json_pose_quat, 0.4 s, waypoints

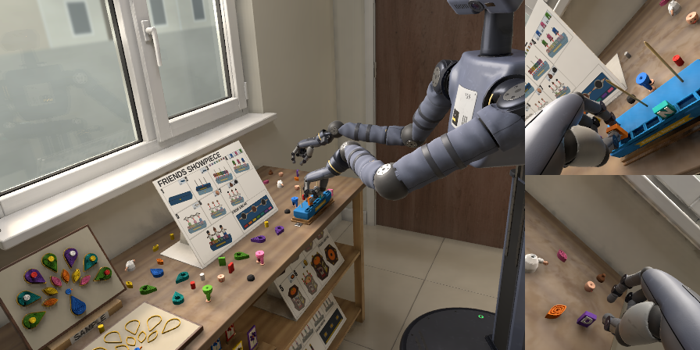R 563 -610 799, 31 -11 -95, 89 -31 32, 0, tips 16 45 122, 21 76 125, 6 36 72, -9 33 68, -20 34 62. L 532 -181 813, 20 12 -97, -90 40 -14, 0, tips 17 -53 119, 22 -71 125, 5 -37 72, -9 -33 68, -19 -33 63. Base. Camera 577 1147 1443, 9 -93 -36, -99 -5 -10
{"right": {"position": [0.563, -0.610, 0.799], "rotation": [0.133, 0.805, 0.571, 0.095], "gripper": 0.000, "thumb": [0.016, 0.045, 0.122], "index": [0.021, 0.076, 0.125], "middle": [0.006, 0.036, 0.072], "ring": [-0.009, 0.033, 0.068], "little": [-0.020, 0.034, 0.062]}, "left": {"position": [0.532, -0.181, 0.813], "rotation": [0.120, -0.546, 0.829, -0.004], "gripper": 0.000, "thumb": [0.017, -0.053, 0.119], "index": [0.022, -0.071, 0.125], "middle": [0.005, -0.037, 0.072], "ring": [-0.009, -0.033, 0.068], "little": [-0.019, -0.033, 0.063]}, "base": [0.000, 0.000, 0.000]}

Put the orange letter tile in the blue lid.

{"right": {"thumb": [0.016, 0.044, 0.122], "middle": [0.006, 0.036, 0.073], "ring": [-0.010, 0.033, 0.067], "little": [-0.019, 0.035, 0.062]}, "left": {"position": [0.532, -0.182, 0.809], "rotation": [0.119, -0.547, 0.829, -0.006], "thumb": [0.018, -0.052, 0.118], "index": [0.019, -0.064, 0.126], "middle": [0.005, -0.036, 0.073], "ring": [-0.009, -0.033, 0.067]}}
